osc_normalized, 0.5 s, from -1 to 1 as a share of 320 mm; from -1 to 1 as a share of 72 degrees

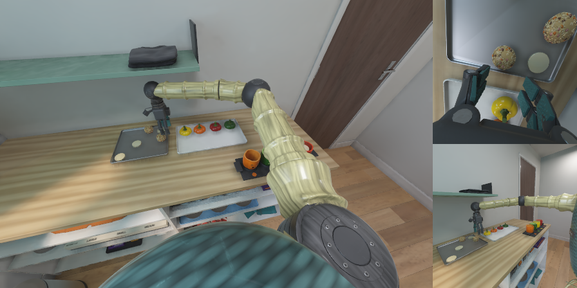R 855 -104 899, -1 0 -100, 94 -35 -1, 68. Base. Head -29 45. Camera 122 -40 1446, 61 -34 -71, -49 -87 0

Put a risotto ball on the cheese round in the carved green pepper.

[0.257, 0.234, -0.007, -0.006, -0.002, 0.000, -0.22, 0.000, 0.000, 0.000, 0.000, 0.000]
